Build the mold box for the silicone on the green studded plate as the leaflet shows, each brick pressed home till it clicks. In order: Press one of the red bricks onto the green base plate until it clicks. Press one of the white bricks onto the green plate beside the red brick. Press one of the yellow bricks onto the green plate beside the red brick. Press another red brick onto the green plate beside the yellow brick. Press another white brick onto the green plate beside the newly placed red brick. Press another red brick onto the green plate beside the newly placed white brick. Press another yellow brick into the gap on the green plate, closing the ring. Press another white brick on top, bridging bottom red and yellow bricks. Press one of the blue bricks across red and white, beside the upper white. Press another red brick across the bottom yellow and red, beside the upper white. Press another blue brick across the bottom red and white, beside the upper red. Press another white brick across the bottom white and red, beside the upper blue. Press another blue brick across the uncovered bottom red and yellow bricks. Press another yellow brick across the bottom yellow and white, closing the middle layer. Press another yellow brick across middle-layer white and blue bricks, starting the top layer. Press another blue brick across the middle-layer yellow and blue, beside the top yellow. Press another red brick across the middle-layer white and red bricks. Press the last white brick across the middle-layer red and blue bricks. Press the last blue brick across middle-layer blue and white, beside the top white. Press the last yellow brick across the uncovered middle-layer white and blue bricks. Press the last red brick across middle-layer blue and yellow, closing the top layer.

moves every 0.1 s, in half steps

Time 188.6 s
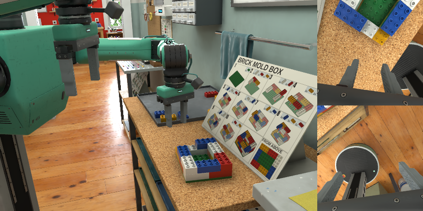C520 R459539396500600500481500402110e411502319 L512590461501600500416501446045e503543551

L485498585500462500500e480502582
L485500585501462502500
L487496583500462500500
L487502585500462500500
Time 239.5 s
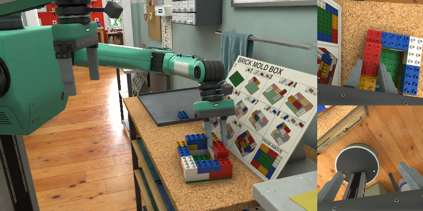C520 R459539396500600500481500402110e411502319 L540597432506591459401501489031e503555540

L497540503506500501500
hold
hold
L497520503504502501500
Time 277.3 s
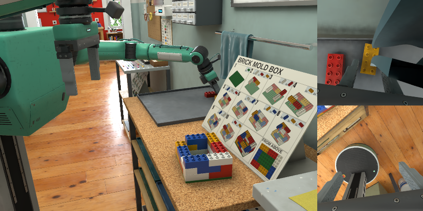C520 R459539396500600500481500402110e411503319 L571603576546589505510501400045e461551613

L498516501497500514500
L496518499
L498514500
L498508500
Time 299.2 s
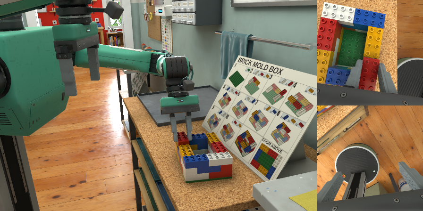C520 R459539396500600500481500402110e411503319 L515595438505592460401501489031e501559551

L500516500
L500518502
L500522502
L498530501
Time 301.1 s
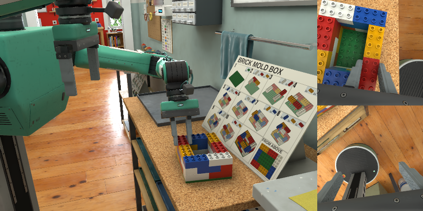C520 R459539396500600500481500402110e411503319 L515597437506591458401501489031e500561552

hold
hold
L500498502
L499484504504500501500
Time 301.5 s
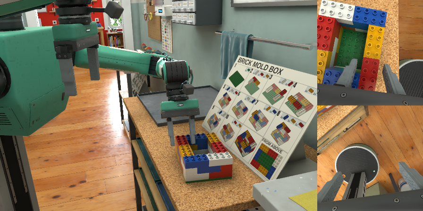C520 R459539396500600500481500402110e411503319 L515597438506591459401501489051e500561551

L499468504
L495454505
L490446508
L481438520
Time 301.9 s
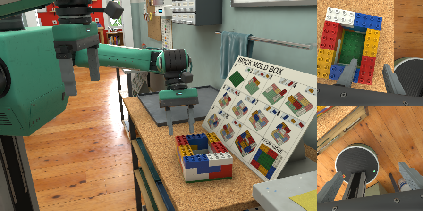C520 R459539396500600500481500402110e411503319 L514589438505592460401501489051e501557551

L469432532
L461422540
L456414543
L449424547
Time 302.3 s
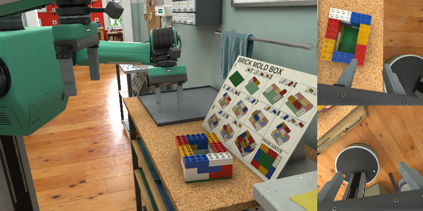C520 R459539396500600500481500402110e411503319 L506571447506591460401501489051e501549557

L444444552e491468543
L446468552
L453486546
L462498536
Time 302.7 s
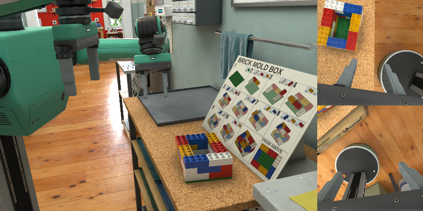C520 R459539396500600500481500402110e411503319 L496566456506591460401501489051e499545565

L470500530
L479500519
L487500511
L494498507
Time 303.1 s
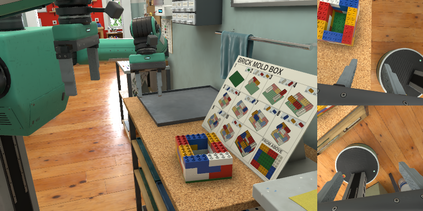C520 R459539396500600500481500402110e411503319 L492566460505591460401501489051e497545569

L497498503
hold
hold
hold
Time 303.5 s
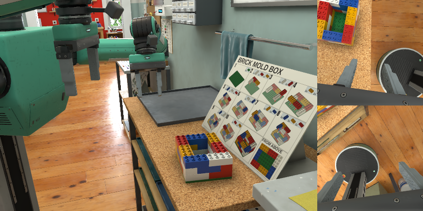C520 R459539396500600500481500402110e411503319 L492566460505591460401501489051e497545569

hold
hold
hold
hold
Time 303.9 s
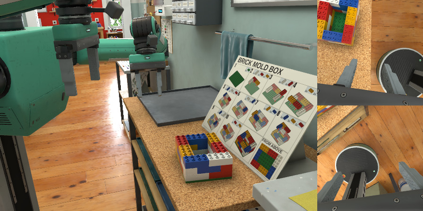C520 R459539396500600500481500402110e411503319 L492566460505591460401501489051e497545569

done
